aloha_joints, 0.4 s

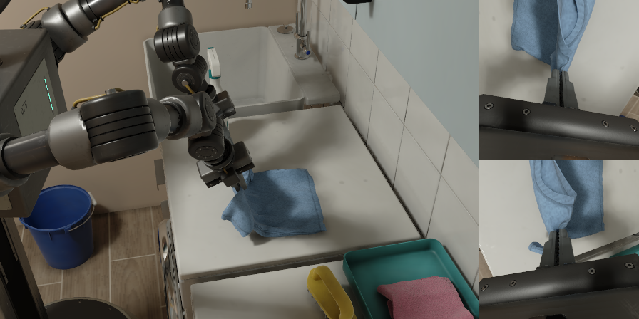R joints 118 17 -125 106 -37 1 -103, 570 -51 140, 30 35 -89, 91 18 37, 3. L joints 121 15 -120 117 -59 -5 110, 535 118 139, 38 -3 -92, -91 -19 -37, 2. Torso joints 705. Base. Camera 612 -1078 995, -3 80 -61, 100 2 -3
[2.104, 0.255, -2.100, 2.040, -1.038, -0.095, 1.911, 0.02, 2.065, 0.288, -2.174, 1.859, -0.640, 0.026, -1.806, 0.03, 0.705, 0.000, 0.000, 0.000]

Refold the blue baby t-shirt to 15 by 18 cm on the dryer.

[2.045, 0.234, -2.098, 2.116, -1.038, -0.146, 1.992, 0.05, 2.024, 0.299, -2.184, 1.950, -0.648, -0.037, -1.764, 0.05, 0.704, 0.000, 0.000, 0.000]
